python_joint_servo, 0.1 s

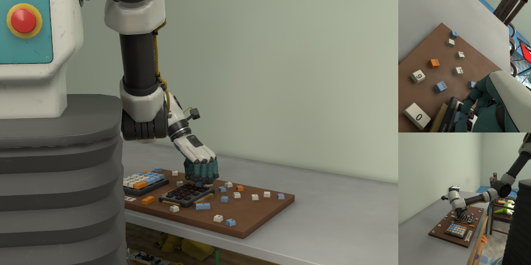R joints 28 3 55 -25 -107 130, 428 -353 43, 0 0 -100, -69 -72 0, 7, tips 17 26 107, 19 53 108, 7 44 72, -10 40 64, -21 39 58. Torso joints 447. Base. Camera -856 -181 485, 97 -12 -22, -13 -99 -1
arm.servo_j([0.483, 0.056, 0.956, -0.438, -1.867, 2.261])
arm.gripper.move(0.007)
arm.move_thumb(0.017, 0.026, 0.107)
arm.move_index(0.019, 0.053, 0.108)
arm.move_middle(0.007, 0.044, 0.072)
arm.move_ring(-0.010, 0.040, 0.064)
arm.move_little(-0.021, 0.039, 0.058)
torso.move(0.447)
base.move(0.000, 0.000, 0.000)

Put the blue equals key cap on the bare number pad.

arm.gripper.move(0.006)
arm.move_thumb(0.017, 0.026, 0.106)
arm.move_index(0.019, 0.051, 0.107)
arm.move_middle(0.006, 0.044, 0.072)
arm.move_ring(-0.010, 0.040, 0.065)
arm.move_little(-0.021, 0.040, 0.059)
